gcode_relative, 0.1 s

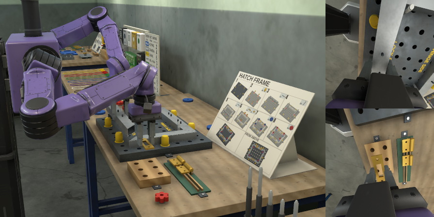R 360 -409 942, 0 0 -100, 100 3 0, 27. L 353 -44 919, 0 0 -100, 100 4 0, 40. Base. Camera 64 -1551 1384, 29 92 -27, 95 -30 -1

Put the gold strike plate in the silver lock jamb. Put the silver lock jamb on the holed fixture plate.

T1 G91 G1 X0.0 Y0.0 Z0.0 A0.0 B0.0 C0.0 S17.9
T2 G91 G1 X0.1 Y0.1 Z-0.5 A0.0 B0.0 C0.0 S30.2
